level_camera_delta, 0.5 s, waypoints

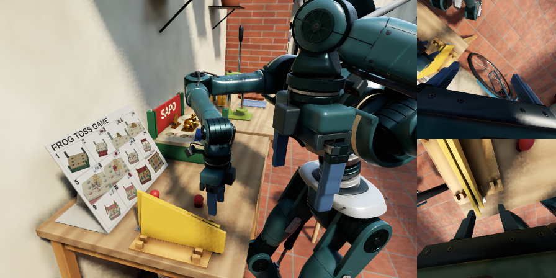R 26 435 561, 1 100 1, 38 -1 92, 48. L 137 209 334, 0 100 -1, 24 -1 -97, 110. Base. Camera 563, 0 40 91, 100 -1 0

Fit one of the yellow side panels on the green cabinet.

R517519446499487501500 L500500500500500500500 B500500500
